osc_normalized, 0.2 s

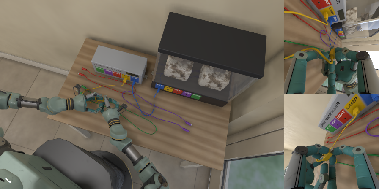R 475 152 86, 58 77 -25, -12 -23 -97, 10, tips 0 -16 132, 10 5 131, -9 7 131. L 452 160 93, 70 -64 -32, 43 3 90, 19, tips 0 18 132, 15 -9 132, -15 -9 132. Base. Camera 245 -186 1101, 33 17 -93, 54 -84 4

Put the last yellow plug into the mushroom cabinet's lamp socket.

[0.000, 0.000, 0.000, 0.000, 0.000, 0.000, 1.00, 0.000, 0.000, 0.000, 0.000, 0.000, 0.000, 0.000, 0.000, 0.000, -0.001, -0.009, -0.012, 0.000, 0.000, 0.000, 0.85, 0.000, -0.031, 0.002, -0.027, 0.013, -0.001, 0.023, 0.010, 0.003, 0.000, 0.000, 0.000]
